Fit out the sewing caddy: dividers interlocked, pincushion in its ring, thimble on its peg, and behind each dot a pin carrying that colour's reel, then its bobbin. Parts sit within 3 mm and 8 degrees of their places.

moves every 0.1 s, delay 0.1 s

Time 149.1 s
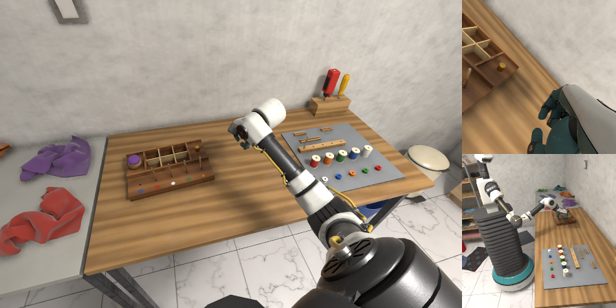C544 R517634402499600504453496588006t518532606i518562608m506544574r490540566l479539560e564614312 E463543

R553502515499511500500
R552502515500511500500
R552502516500511499500
R552502516499511499500
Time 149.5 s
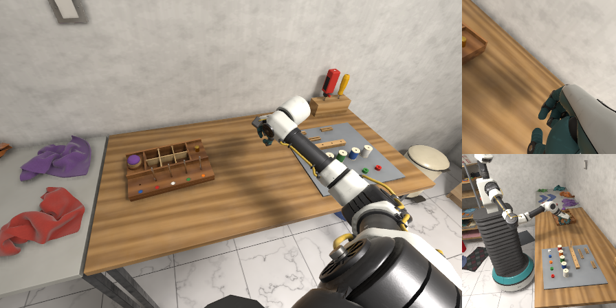C544 R538636409499600503467497594006t518532606i518562608m506544574r490540566l479539560e580603312 E463543

R552502516499511500500
R552502516500511500500
R553503516500511500500
R551503515499511500500
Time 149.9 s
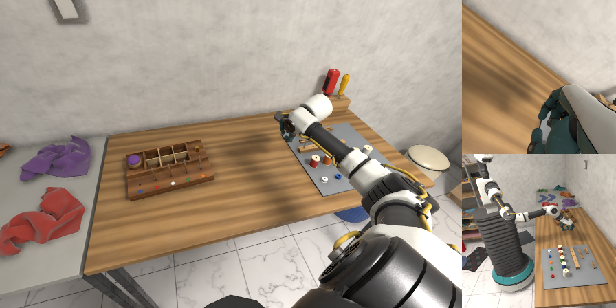C544 R560638416500600502482498598006t518532606i518562608m506544574r490540566l479539560e588594313 E463543

R547502514499511500500
R541502512500509499500
R532503509500507499500
R521503505500505499500
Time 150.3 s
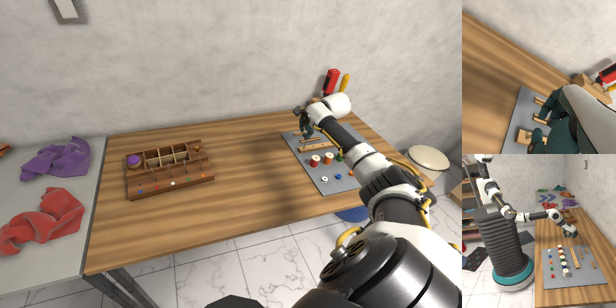C544 R579640422500600500496500600006t518532606i518562608m506544574r490540566l479539560e586591316 E463543

R511501502
R503499499
hold
hold
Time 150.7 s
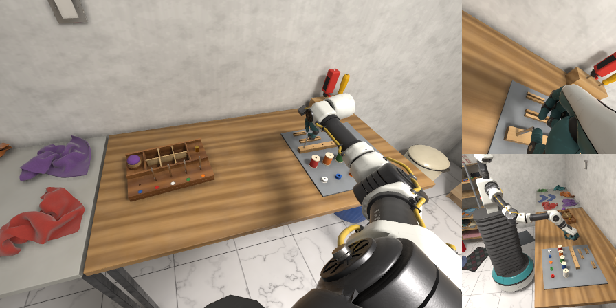C544 R583641423500600500499500600006t518532606i518562608m506544574r490540566l479539560e584592317 E463543

hold
R500505498
R500512497
R499516497
R499514498
